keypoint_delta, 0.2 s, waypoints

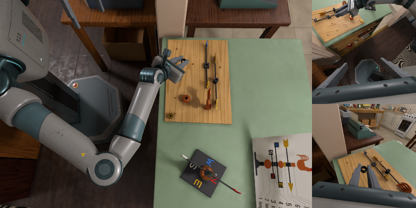R 77 817 459, 51 62 60, 76 0 -65, 22. L -306 651 576, 13 90 -41, -52 -29 -80, 128. Base. Camera 1780, -6 95 30, 100 6 0

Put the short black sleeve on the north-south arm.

R505480444542498467503498491 L500500500500500501500500501 B501500500
